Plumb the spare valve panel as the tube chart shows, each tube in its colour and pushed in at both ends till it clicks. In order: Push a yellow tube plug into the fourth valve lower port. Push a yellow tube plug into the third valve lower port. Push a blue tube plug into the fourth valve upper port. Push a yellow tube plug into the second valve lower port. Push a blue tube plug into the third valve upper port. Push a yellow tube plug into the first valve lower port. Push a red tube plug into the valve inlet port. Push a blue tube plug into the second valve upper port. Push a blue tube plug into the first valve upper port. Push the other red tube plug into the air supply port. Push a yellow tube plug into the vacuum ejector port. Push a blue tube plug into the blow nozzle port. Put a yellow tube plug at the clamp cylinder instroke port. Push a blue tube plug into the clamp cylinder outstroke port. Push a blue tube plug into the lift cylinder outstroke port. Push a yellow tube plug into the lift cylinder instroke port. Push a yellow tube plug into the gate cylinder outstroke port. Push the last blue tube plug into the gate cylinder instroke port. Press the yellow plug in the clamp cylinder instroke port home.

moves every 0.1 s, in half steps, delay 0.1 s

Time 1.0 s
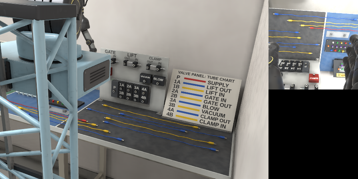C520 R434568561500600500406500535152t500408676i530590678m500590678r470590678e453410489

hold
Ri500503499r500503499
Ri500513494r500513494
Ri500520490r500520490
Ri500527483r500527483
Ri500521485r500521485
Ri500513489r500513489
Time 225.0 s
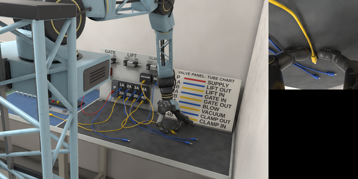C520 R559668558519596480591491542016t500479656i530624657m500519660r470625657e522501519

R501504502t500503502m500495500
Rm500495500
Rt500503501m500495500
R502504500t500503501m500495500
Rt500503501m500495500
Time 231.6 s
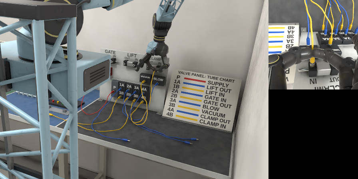C520 R533597599498598517408491539000t500487659i530595676m500506662r470594677e542468489

R509498523
R507498520
R504498509
R499496496
R498496493
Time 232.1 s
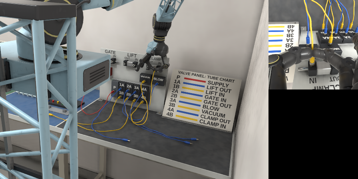C520 R533597600498598518408491539000t500487659i530595676m500506662r470594677e542468489

Rm500474480
hold
hold
Rt500514490i500503499m500477482r500503498
Rt500505495i500514492m500491491r500515492
Rt500494499i500523486m500508497r500522488
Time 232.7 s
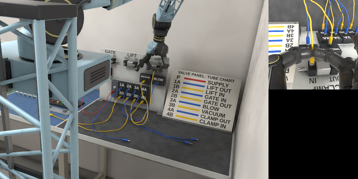C520 R533597600498598518408491539000t500487659i530596676m500506662r470595676e542467489

Rt500490500i500520487m500514498r500519488
Rt500489501i500517487m500515500r500515489
Rt500494500m500509501r500505495
Rr500506495
Rr500505496
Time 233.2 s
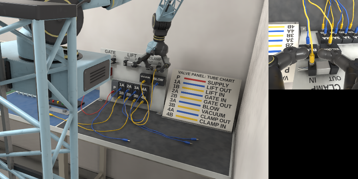C520 R533597599498598518408491539019t500477659i530622659m500520660r470619662e542467489

R500500500r500508493
Rr500504496
Rr500502498
hold
R498492493
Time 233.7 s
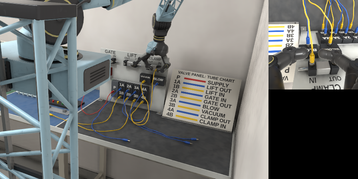C520 R533597599498598518408491539020t500477658i530624657m500521660r470624657e542467489

R493478480
R490458458500508500500e501452463
R489444434502516500500
R512452416502524499500
R547480409502526499500
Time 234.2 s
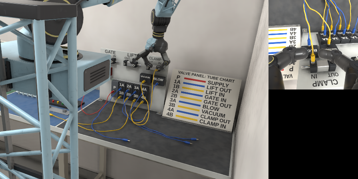C520 R531590592499598519411491544020t500477658i530624657m500521660r470625657e541458482

R576518409502528499500
R584550416502528500500e521492456
R581570423502526499500e521508472
R573580427502526499500
R570584431503526497500
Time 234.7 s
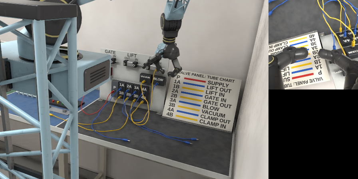C520 R548595570505598521423491563020t500477658i530625657m500521660r470625657e543449470

R568588432503526497500
R569590435503526497500
R567592436503526497500e506532528
R567592438503526497500
R567594438501526496500
